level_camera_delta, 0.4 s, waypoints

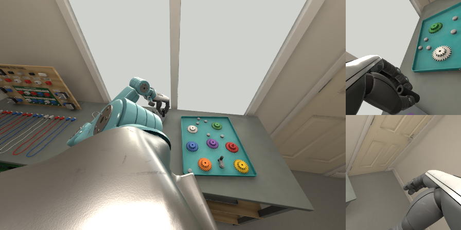R 408 72 -62, 0 100 0, 95 0 32, 96, tips 15 -12 123, 21 106 124, 4 106 125. L -56 436 518, 0 100 -1, -75 0 -66, 9, tips 15 -34 124, 24 -58 125, 6 -57 125. Base. Head 71 42. Camera 577, 0 66 75, 100 0 0

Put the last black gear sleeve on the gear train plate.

R499500500500500500500 L452498563501468500491t502486495i498508497m499508497 B500500500
